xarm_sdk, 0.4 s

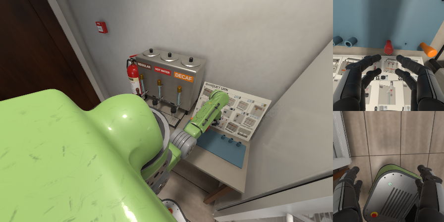R 224 -234 436, -3 -15 -99, -89 -45 9, 126, tips 18 -74 147, 18 74 147, -18 74 147, -18 -74 147. L 607 356 866, 23 12 -97, -46 89 0, 33, tips 18 24 147, 18 -24 147, -18 -24 147, -18 24 147. Base. Head 58 46. Camera 75 69 1498, 37 59 -72, 85 -53 0
right.set_servo_cartesian([224.2, -234.2, 435.7, 174.6, -6.8, -62.5])
right.set_gripper_position(850)
right.move_thumb(18.4, -73.9, 146.6)
right.move_index(18.4, 73.8, 146.7)
right.move_middle(-18.4, 73.8, 146.7)
right.move_ring(-18.4, -73.7, 146.7)
left.set_servo_cartesian([606.8, 356.2, 865.8, -179.7, 15.2, -152.7])
left.set_gripper_position(222)
left.move_thumb(18.3, 24.5, 146.6)
left.move_index(18.4, -24.4, 146.7)
left.move_middle(-18.4, -24.4, 146.8)
left.move_ring(-18.4, 24.4, 146.5)
base.move(0.0, 0.0, 0.0)
head.move(58.3, 45.7)

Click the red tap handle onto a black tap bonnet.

right.set_servo_cartesian([224.2, -234.0, 435.8, 174.6, -6.9, -62.5])
right.move_thumb(18.4, -73.8, 146.7)
right.move_index(18.4, 73.6, 146.7)
right.move_middle(-18.4, 73.6, 146.7)
right.move_ring(-18.4, -73.6, 146.7)
left.set_servo_cartesian([606.9, 355.6, 837.6, -179.5, 15.1, -152.3])
left.set_gripper_position(209)
left.move_thumb(18.3, 24.1, 146.4)
left.move_index(18.4, -23.4, 146.7)
left.move_middle(-18.4, -23.4, 146.8)
left.move_ring(-18.4, 24.3, 146.9)
base.move(0.0, 0.2, 0.0)
